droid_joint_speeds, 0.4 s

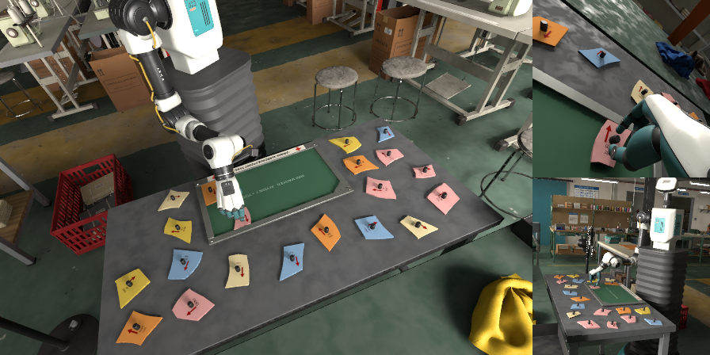R joints -4 2 100 -21 -67 41, 412 -301 35, -1 0 -100, 80 -60 -1, 10, tips 15 28 125, 16 62 126, 7 45 66, -10 42 59, -22 41 53. Torso joints 445. Base. Camera 872 -585 737, -51 47 -72, 76 64 -13

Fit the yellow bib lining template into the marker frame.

[0.02, 0.04, 0.19, 0.00, -0.24, 0.03, 0.80, 0.000, 0.004, 0.000, 0.000, 0.000, 0.002, 0.000, -0.002, 0.013, 0.000, -0.006, 0.009, -0.002, 0.000, 0.011, 0.000, 0.000, 0.000, 0.000]
